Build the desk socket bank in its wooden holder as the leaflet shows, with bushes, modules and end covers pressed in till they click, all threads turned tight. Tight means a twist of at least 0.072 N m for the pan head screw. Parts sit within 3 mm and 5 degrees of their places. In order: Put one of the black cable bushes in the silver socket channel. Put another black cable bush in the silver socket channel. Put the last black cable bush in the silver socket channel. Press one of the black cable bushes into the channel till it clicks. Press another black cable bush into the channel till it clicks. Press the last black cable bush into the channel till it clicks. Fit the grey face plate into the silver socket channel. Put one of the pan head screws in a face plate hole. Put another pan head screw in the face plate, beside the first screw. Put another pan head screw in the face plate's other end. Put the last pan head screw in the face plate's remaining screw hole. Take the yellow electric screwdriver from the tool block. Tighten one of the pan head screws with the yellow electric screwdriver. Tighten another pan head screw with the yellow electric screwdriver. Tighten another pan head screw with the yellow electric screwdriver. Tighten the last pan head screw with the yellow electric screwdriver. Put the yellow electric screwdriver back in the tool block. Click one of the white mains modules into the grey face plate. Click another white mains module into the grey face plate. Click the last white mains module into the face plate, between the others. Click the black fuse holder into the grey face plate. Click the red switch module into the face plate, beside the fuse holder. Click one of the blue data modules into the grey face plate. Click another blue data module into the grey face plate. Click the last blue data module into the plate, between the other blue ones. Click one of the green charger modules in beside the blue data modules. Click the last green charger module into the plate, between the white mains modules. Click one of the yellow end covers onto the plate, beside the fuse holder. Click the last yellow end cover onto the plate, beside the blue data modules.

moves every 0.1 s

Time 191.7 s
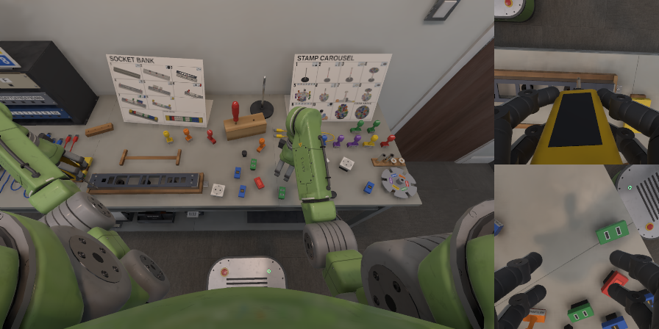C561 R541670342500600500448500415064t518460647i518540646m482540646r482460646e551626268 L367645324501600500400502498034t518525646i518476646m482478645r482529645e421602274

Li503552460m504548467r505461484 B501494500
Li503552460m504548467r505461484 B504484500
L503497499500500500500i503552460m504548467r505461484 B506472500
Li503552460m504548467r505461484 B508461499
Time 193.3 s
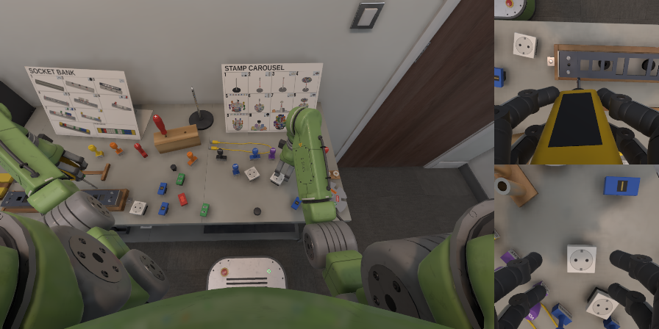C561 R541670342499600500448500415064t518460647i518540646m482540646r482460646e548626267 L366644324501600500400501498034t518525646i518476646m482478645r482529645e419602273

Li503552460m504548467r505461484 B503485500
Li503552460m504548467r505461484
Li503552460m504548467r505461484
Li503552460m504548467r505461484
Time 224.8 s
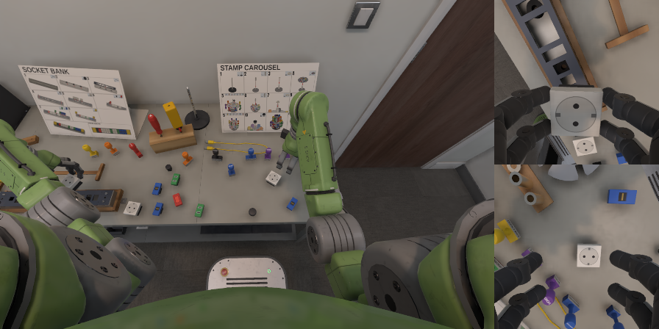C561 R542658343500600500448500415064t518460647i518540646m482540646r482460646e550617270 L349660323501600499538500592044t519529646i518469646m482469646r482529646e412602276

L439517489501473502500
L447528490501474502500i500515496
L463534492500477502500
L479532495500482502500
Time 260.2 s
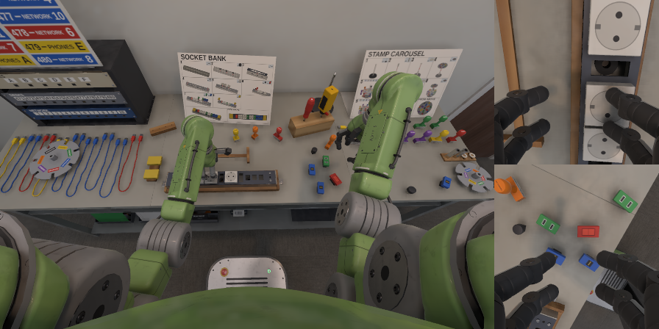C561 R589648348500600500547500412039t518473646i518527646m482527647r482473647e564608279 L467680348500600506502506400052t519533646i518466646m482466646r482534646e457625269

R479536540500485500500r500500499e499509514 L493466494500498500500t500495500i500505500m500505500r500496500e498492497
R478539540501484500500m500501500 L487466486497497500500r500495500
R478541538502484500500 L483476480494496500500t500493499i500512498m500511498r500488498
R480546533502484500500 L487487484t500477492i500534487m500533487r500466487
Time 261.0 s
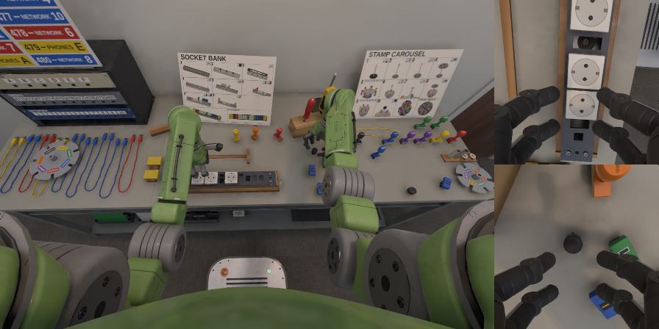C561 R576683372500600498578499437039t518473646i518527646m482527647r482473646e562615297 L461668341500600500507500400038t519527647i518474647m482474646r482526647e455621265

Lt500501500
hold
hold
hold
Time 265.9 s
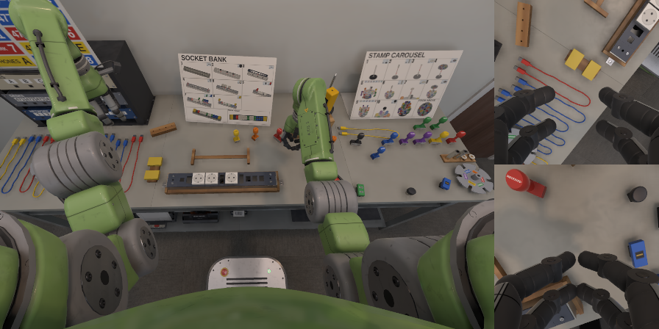C561 R544665365501600501595500470001t518492646i518509646m482506647r482493648e551615289 L402618361500600500554500416041t519528647i518471646m482471647r482528647e432579293

R433495481499464500500t500504500i500496500
R433496480499464501500i500496500
R434497480499465501500t500503499i500495498m500493497r500508497
R434498481499465501500t500503498i500494498r500509497
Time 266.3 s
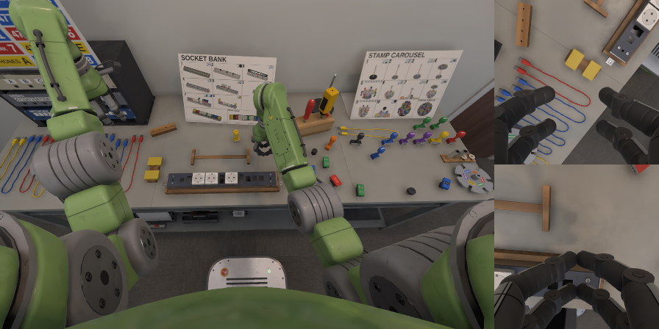C561 R516664358501600501598499520000t518494647i518507647m482506647r482494647e541614285 L402618361500600500554500416041t519528647i518471646m482471647r482528647e432579294

R433499481499465501500t500504498r500508497
R434500481500465501500i500495498
R434502481500465501500
R435503481500465501500r500507497
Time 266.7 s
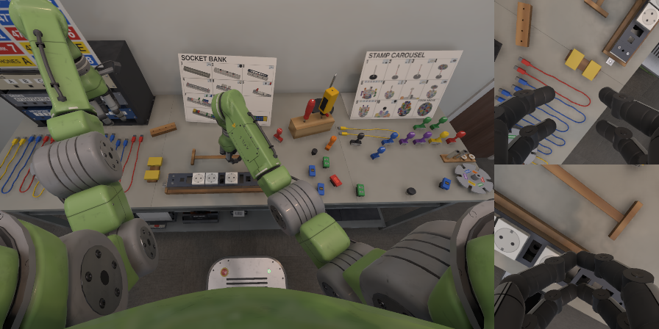C561 R488665350501600500576499565000t518494647i518507647m482506647r482494647e530611285 L402618361500600500554500416041t519528647i518471646m482471647r482528647e432579294

R434503481500465501500
R435504481500465501500t500503499r500506497
R435505481500465501500m500494497
R436509482500465501500i500496498
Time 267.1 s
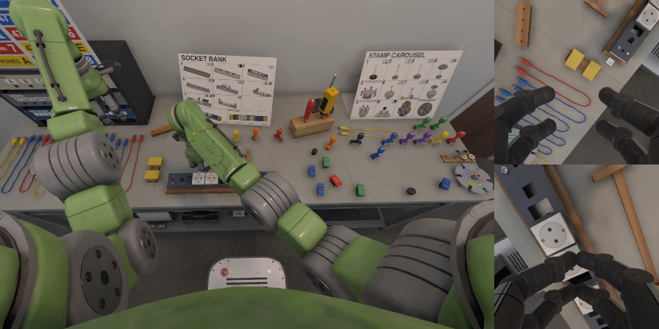C561 R461667343502600500534499594000t518494647i518507647m482506647r482494647e516607286 L402618361500600500554500416041t519528647i518471646m482471647r482528647e432579293

R440514483500467502500t500503498
R452520486500472502500
R468522490500478502500
R485515495501487502500r500505497
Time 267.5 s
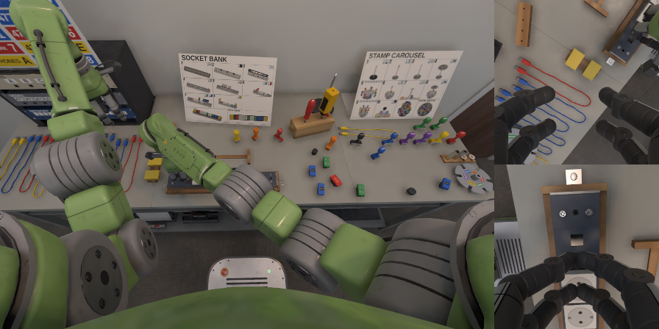C561 R443675338501600499498501600000t518494646i518507646m482506647r482494647e502602289 L402618361500600500554500416041t519528647i518471646m482471647r482528647e433579293

Rm500495497
R502500500
hold
hold
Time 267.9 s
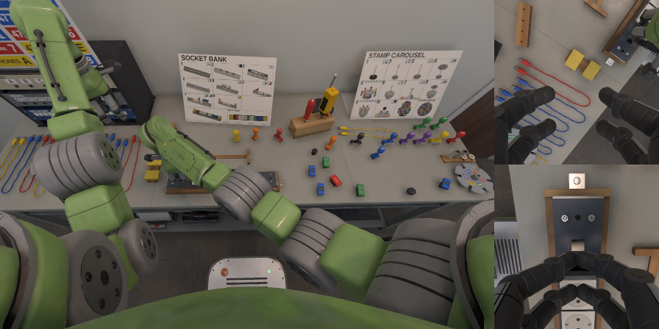C561 R442676338500600500496500600000t518494646i518507646m482506646r482494646e501602288 L402618361500600500554500416041t519528647i518471646m482471647r482528647e432579293

hold
R501500500 L501499498
Rt500502499r500504498 L502498498
Ri500497498m500496498 L502498498
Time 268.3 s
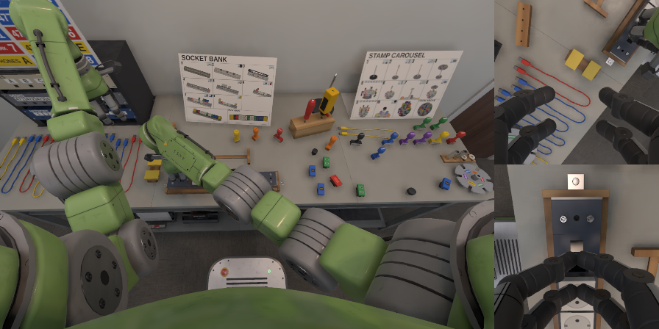C561 R443676338500600500496500600000t518494646i518507646m482506646r482494646e502602289 L402618361501600500554500416041t519528647i518471646m482471647r482528647e433579293

hold
hold
hold
R515491503500510500500t500500499i500499499m500498499r500502499
R530484507500521500500t500491500i500508500m500509500r500491500
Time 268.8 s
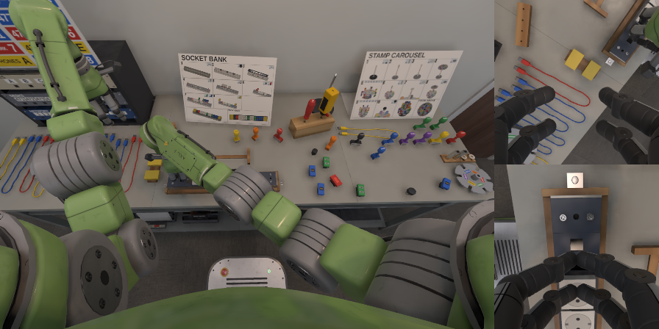C561 R445675339500600500501500600000t518494646i518507646m482507646r482494646e503603288 L402618361501600500554500416041t519528647i518471646m482471647r482528647e433579293

R546485511500530500500t500482501i500518501m500520501r500480501
R556490514500535500500t500481501i500520501m500522501r500478501
R562493516499538499500i500514501m500515500r500485500
R562493516499538499500
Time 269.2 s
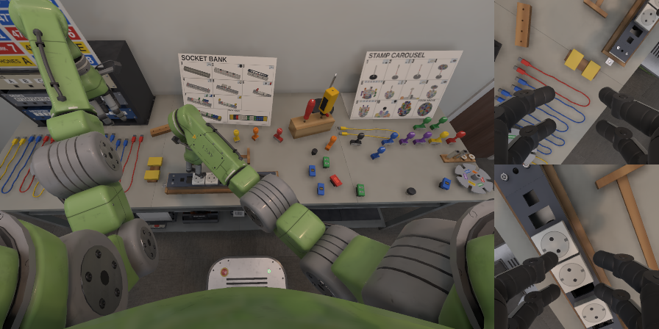C561 R465670345499600500547500588036t518474647i518526647m482527647r482473647e517609286 L402618361501600500554500416041t519528647i518471646m482471647r482528647e432579293

R561495516500538499500i500502500m500501500r500498500
R561496517500538499500
R561496516500538499500r500501500
R562497516500538499500
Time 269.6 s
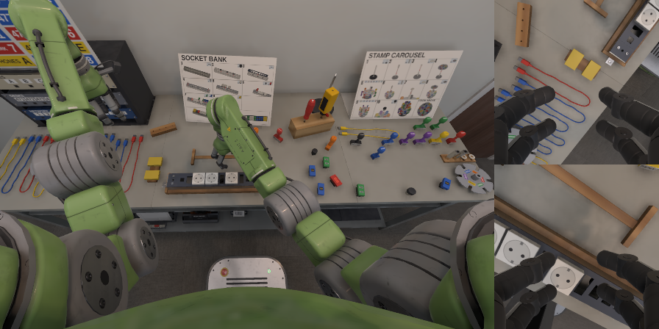C561 R490668352499600500586500552039t518473647i518528647m482528647r482471647e530613285 L402618361501600500554500416041t519528647i518471646m482471647r482528647e432579293

R563498516500538499500
R562499517499538499500i500499500m500499500r500501500
R562499517500538499500
R561501516500538499500
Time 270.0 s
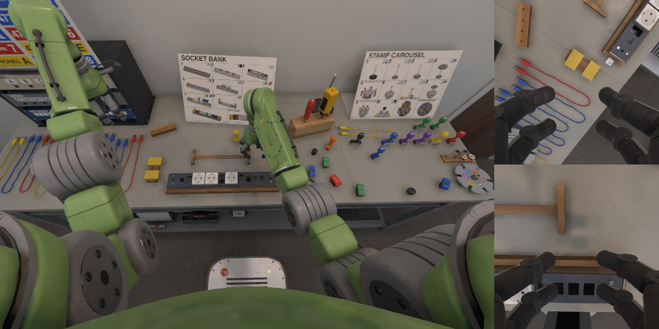C561 R515668359500600500600500499039t518473647i518527647m482528647r482472647e539616286 L402618361501600500554500416041t519528647i518471646m482471647r482528647e432579293

R561502516500537499500
R562502516500537499500
R561503516500537500500
R560504516500537500500
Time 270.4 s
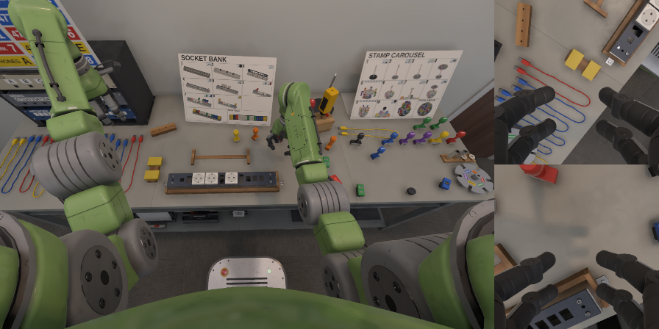C561 R541669366500600500585500448038t518473647i518527647m482527647r482473647e548617290 L402618361501600500554500416041t519528647i518471646m482471647r482528647e432579293

R560506516500537499500
R560509516501537499500
R555518514501537499500
R548527512501536499500
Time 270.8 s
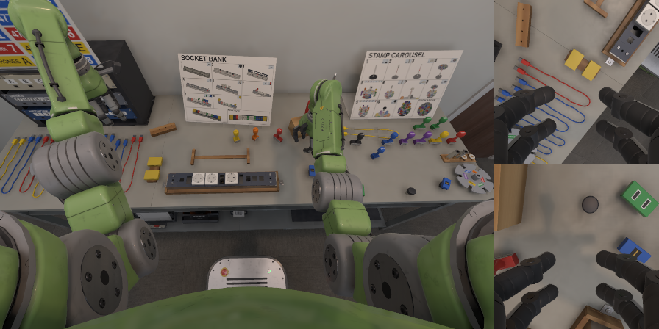C561 R565674373500600499546500411038t518473647i518527647m482527647r482473647e557617296 L402618361500600500554500416041t519528647i518471646m482471647r482528647e432579293

R534533508501531499500
R520531504501524499500
R508520501501513499500
hold
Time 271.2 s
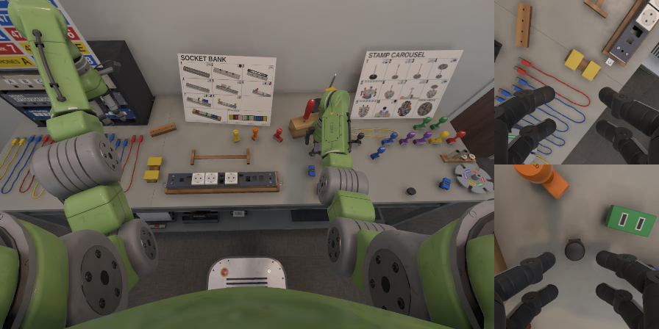C561 R575686375500600499512499401038t518473647i518527647m482527647r482473647e562619299 L402618361500600500554500416041t519528647i518471646m482471647r482528647e431579293

R499500499501500500500
hold
hold
hold
hold
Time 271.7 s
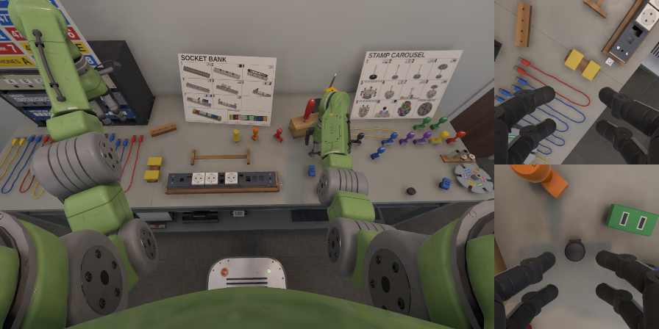C561 R575686375500600500512500401038t518473647i518527647m482527647r482473647e562619299 L402618361500600500554500416041t519528647i518471646m482471647r482528647e432579293

hold
hold
hold
R500506499500497500500
R500513499500495500500
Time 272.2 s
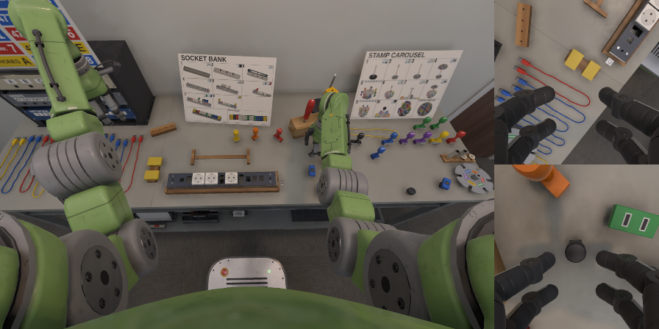C561 R575688375500600500515500401038t518473647i518527647m482527647r482473647e562619299 L402618361500600500554500416041t519528647i518471646m482471647r482528647e432579293

R500516498500496500500
R500513499
R500508498
R500502499
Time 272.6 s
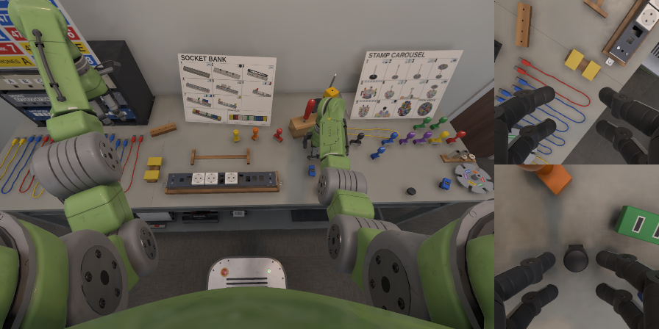C561 R574693375500600500517500401038t518473647i518527647m482527647r482473647e562620299 L402618361500600500554500416041t519528647i518471646m482471647r482528647e432579293

hold
hold
Rt500505500i500495500m500494500r500505500
hold
Rt500505500i500495500m500494500r500505500
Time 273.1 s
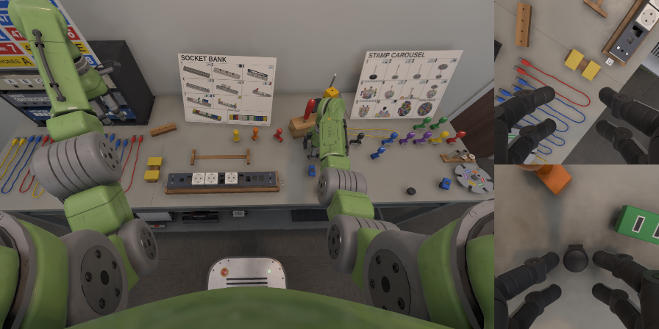C561 R574693375500600500517500401030t518477647i518523647m482522647r482477647e562620299 L402618361500600500554500416041t519528647i518471646m482471647r482528647e432579293

Rt500505500i500495500m500494500r500505500
Rt500505500i500495500m500494500r500505500
Rt500505500i500495500m500494500r500505500
Rt500505500i500495500m500494500r500505500
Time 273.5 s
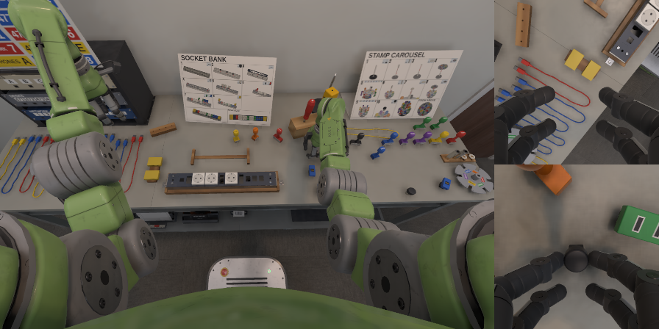C561 R574693375500600500517500401021t518482647i518518647m482516647r482482647e562620299 L402618361500600500554500416041t519528647i518471646m482471647r482528647e432579293

Rt500500499i500499500m500494500r500505500
Rm500494500r500505500
Rm500494500r500505500
Rm500494500r500505500
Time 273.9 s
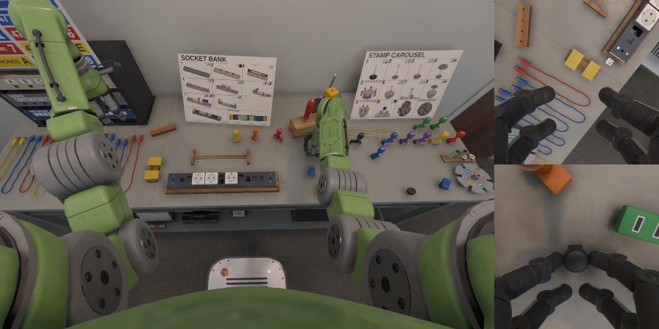C561 R574693375500600500517500401022t518481646i518518647m482509647r482488647e562620299 L402618361500600500554500416041t519528647i518471646m482471647r482528647e432579293

Rt500499500m500494499r500505499
Rr500505499
Rr500505500
hold
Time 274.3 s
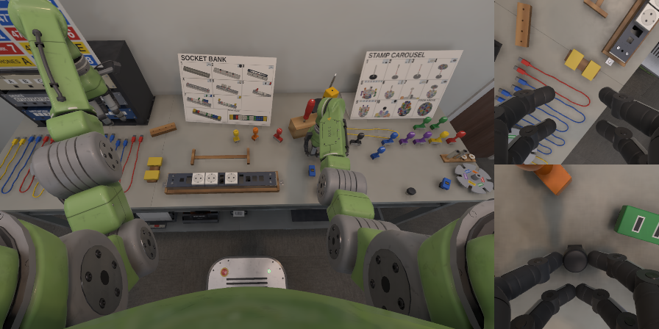C561 R574693375500600500517500401023t518480646i518518647m482506647r482492647e562620299 L402618361500600500554500416041t519528647i518471646m482471647r482528647e432579293

Rt500502500i500495499m500496499r500503499
Rt500506499i500490497m500491496r500507496
Rt500507498i500488496m500488495r500510495
hold
